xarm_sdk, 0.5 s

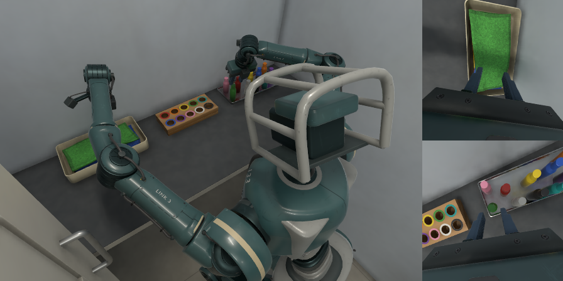R 501 -349 118, 34 -15 -93, -40 -92 0, 35. L 647 189 154, 23 14 -96, 91 -39 16, 44. Base. Camera -73 391 781, 47 -47 -75, -72 -69 -2
right.set_servo_cartesian([501.1, -349.4, 118.4, 179.9, -22.1, -23.4])
right.set_gripper_position(273)
left.set_servo_cartesian([647.4, 189.1, 154.4, 170.5, -12.7, 69.0])
left.set_gripper_position(341)
base.move(0.0, 0.0, 0.0)

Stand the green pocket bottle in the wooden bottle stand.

right.set_servo_cartesian([508.9, -351.4, 115.9, 180.1, -22.1, -23.6])
left.set_servo_cartesian([647.3, 189.1, 154.5, 170.5, -12.7, 69.0])
base.move(0.2, -0.3, 0.0)
